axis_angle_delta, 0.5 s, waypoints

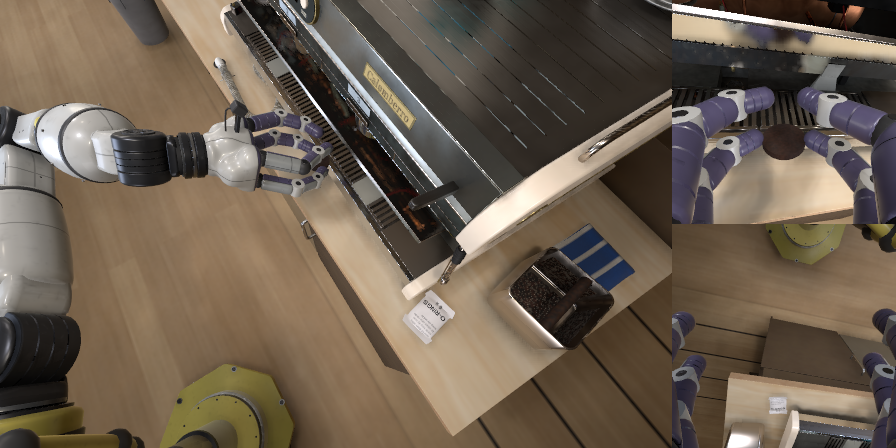R 377 60 223, 1 1 -100, -59 81 0, 202, tips 29 -117 235, 29 116 235, -29 116 235, -29 -116 235. L 581 695 79, 89 19 -42, 26 -95 14, 25, tips 29 27 231, 29 -24 230, -29 -39 234, -29 39 234. Camera 585 271 697, 2 36 -93, 99 -14 -3

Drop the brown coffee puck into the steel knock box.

right position: 0.0 0.0 0.0; rotation: 0.86 0.50 -0.10 0.2
left position: 3.4 -12.6 0.5; rotation: -0.72 0.52 -0.46 10.6; gripper: 2.3; thumb: 0.0 -0.1 0.0; index: 0.0 0.1 0.0; middle: 0.0 1.6 -0.4; ring: 0.0 -1.7 -0.4
